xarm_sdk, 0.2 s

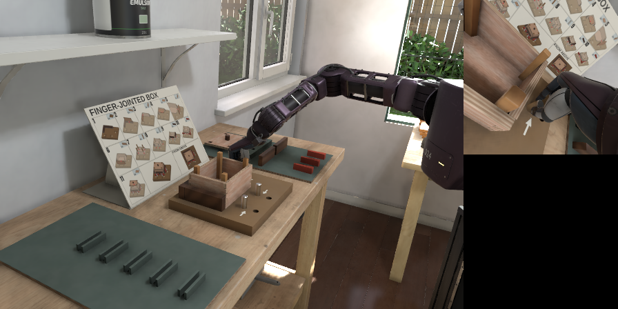R 565 -293 62, -2 -1 -100, 88 -48 -2, 5, tips 13 25 104, 13 48 105, 6 38 53, -9 35 47, -18 35 43. Base. Camera 614 817 549, -2 -93 -37, -100 0 5
arm.set_servo_cartesian([565.1, -293.1, 62.1, -179.0, 1.1, 61.3])
arm.set_gripper_position(52)
arm.move_thumb(12.5, 25.5, 104.0)
arm.move_index(13.3, 48.4, 105.3)
arm.move_middle(5.8, 37.7, 52.6)
arm.move_ring(-8.8, 35.2, 47.2)
arm.move_little(-18.3, 35.4, 42.7)
base.move(0.0, 0.0, 0.0)

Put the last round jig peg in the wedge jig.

arm.set_servo_cartesian([565.1, -293.2, 62.1, -179.0, 1.0, 61.3])
arm.set_gripper_position(66)
arm.move_thumb(12.6, 23.4, 104.1)
arm.move_index(13.3, 50.1, 105.4)
arm.move_middle(5.8, 37.8, 52.6)
arm.move_ring(-9.0, 35.4, 47.1)
arm.move_little(-18.0, 35.5, 42.5)
base.move(-0.1, -0.1, 0.0)
